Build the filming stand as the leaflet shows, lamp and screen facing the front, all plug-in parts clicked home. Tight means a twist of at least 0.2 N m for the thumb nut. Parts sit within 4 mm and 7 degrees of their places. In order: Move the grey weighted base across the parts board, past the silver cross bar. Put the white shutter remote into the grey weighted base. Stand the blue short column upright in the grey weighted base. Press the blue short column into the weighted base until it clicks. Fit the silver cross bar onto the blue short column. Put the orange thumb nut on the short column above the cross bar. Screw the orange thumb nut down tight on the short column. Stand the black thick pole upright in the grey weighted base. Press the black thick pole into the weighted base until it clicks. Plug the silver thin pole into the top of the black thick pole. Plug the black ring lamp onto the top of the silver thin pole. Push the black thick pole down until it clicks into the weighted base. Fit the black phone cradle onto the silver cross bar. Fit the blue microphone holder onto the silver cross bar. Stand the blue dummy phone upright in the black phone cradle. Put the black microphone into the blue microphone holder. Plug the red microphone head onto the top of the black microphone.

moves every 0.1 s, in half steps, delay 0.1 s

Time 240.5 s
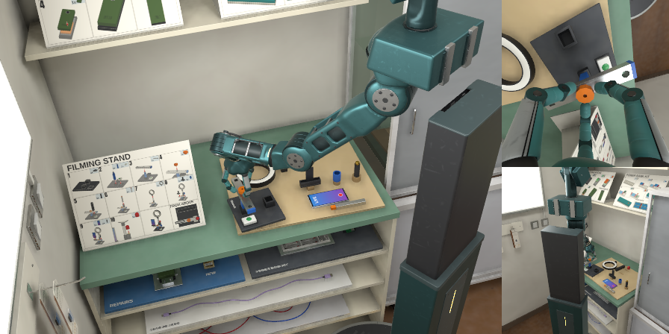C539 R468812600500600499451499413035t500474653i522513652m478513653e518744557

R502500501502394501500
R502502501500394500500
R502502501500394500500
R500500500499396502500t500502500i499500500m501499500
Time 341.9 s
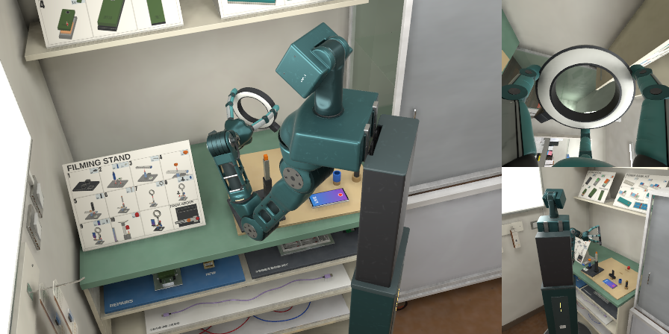C539 R482744617546488588517404478145t500420653i570540653m430541653e483792541

R514462479520522525500i482485505m518485505
R516462479520524525500i482485505m518485505
R516462479520524525500i482485505m518485505
R515462480520522525500i482485505m518485505
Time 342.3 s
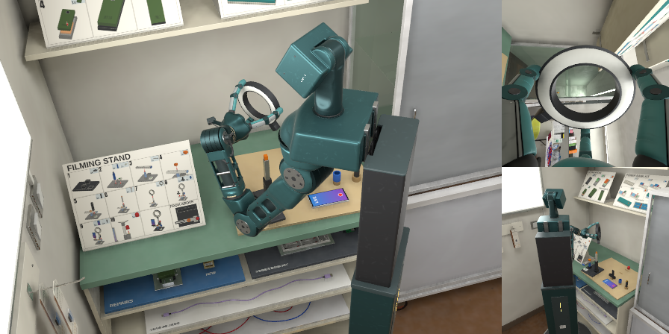C539 R486736612562486577529413461145t500420653i570540653m430541653e478789543

R515462480520522525500i482485505m518485505
R516462479520524525500i482485505m518485505
R515462477519524526500i482485505m518485505
R515462477519524526500i482485505m518485505
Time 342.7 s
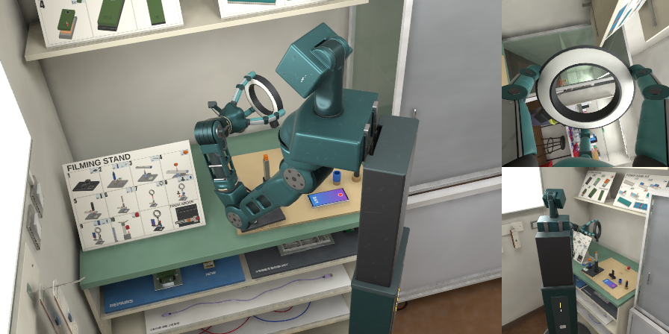C539 R490729607576488564536425444145t500420653i570540653m430541653e471784546

R515462477520522525500i482485505m518485505
R515464477520522525500t500514503i482485504m518485504
R515464477520522525500i482485504m518485504
R514466479519522523500i483485505m518485505
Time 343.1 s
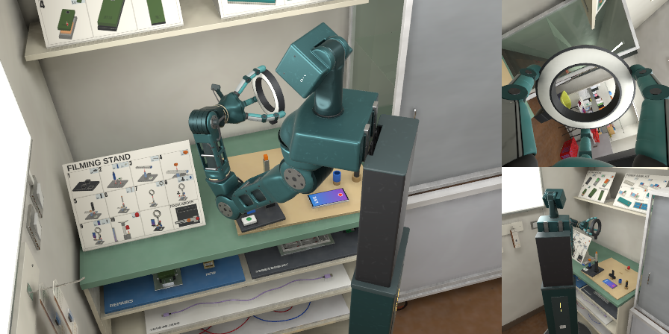C539 R493721602587496550538441429145t500420653i570540653m430541653e465777550

R510472481515520519500i483485505m518484505
R509478485511514514500i483485505m518484505
R505486491506508508500t500515504i483485505m518484505
Ri483485505m518484505
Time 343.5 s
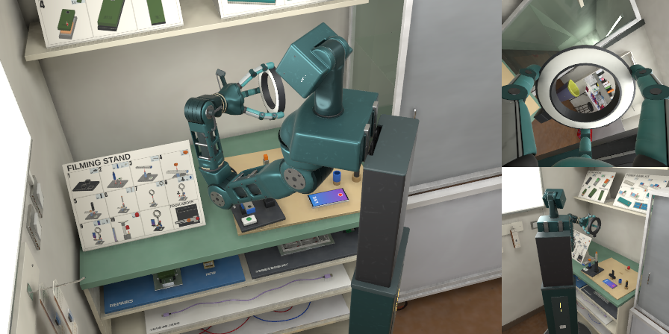C539 R496716598593504537535455418145t500420653i570540653m430541652e461770553

Ri483485504m518484505
R500500500500500500500t500514503i483485504m518484505
Ri483485504m518484505
Ri483485504m518484505 B500500496
Ri483485504m518484505 B500500487
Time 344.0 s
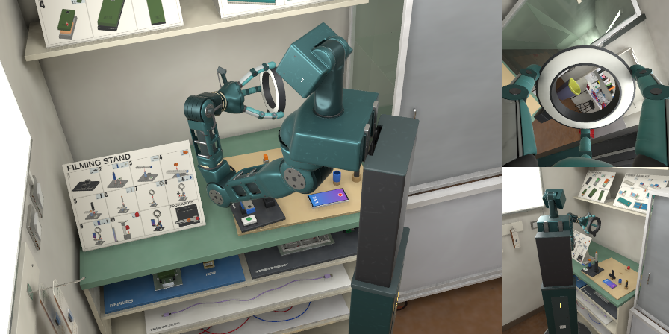C539 R496715598593505536534456417145t500419653i570540653m430541652e460769553

R500500500i483485504m518484505 B500500472
Ri483485505m518484505 B500500457
R503500503i483485505m518484505 B500500444
Ri483485505m518484505 B500500435
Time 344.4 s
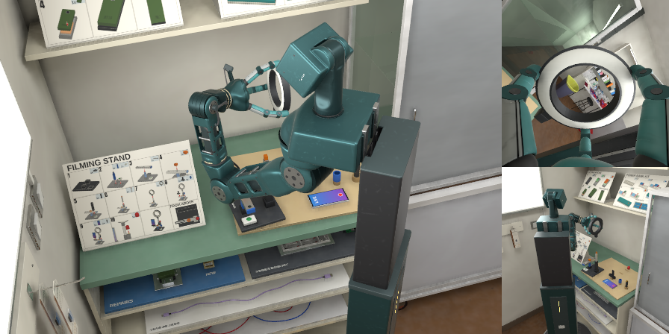C539 R502715600595505530529456415145t500419653i570540653m430541652e464769558

Rt500515503i483485505m518484505 B500500428
Ri483485504m518484505 B500500423
Rt500514503i483484504m518484505 B500500421
R501500498i483484504m518484505 B500500423
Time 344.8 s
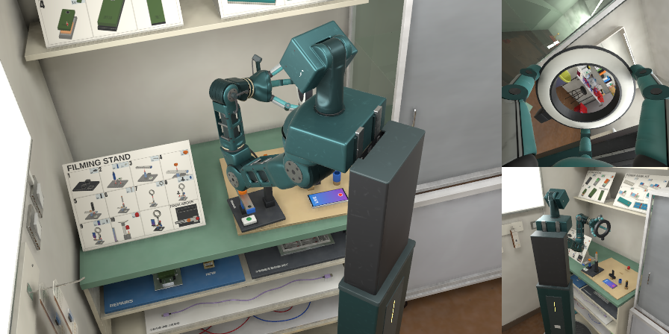C539 R522715605599505510511456411145t500420653i570540653m430541652e476769572

Ri484485504m518484505 B500500428
Ri484485505m518484505 B500500435
Ri484485505m518484505 B500500446
R498498499i484485505m518484505 B500500459
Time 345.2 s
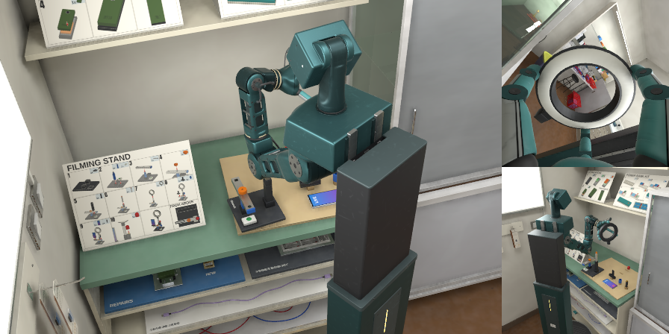C539 R543715605599505489493456410145t500420653i570540652m430541652e491769582

Ri483484504m517484505 B500500473
R496498499i483484504m517484505 B500500487
R496500499i484484504m517484505 B503500497
Ri484485504m518483505 B507500501
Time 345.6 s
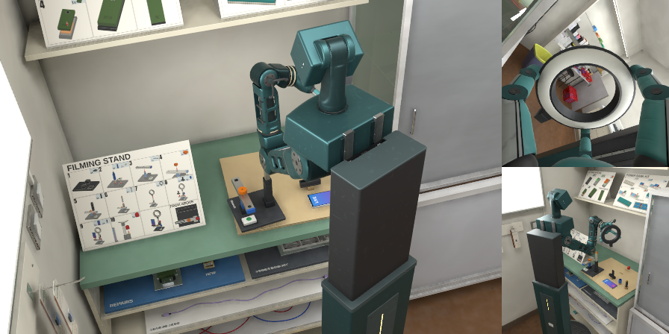C539 R552715604598505481485456411145t500420653i570540653m430541652e498769586

R497500501i484485504m518483505 B507500501
Ri484485505m518483505 B504500504
Ri484484505m517483505 B501500514
Ri484484505m517483505 B500500528
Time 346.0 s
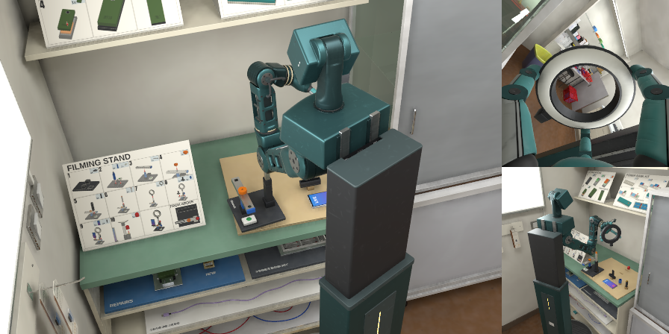C539 R549716606598505481485456411145t500420653i570540653m430541652e496769587

R500498494i484484504m517483505 B499500544
Ri484484504m517483505 B499500556
Ri484484504m517483505 B500500567
Ri484484504m517483505 B500500573
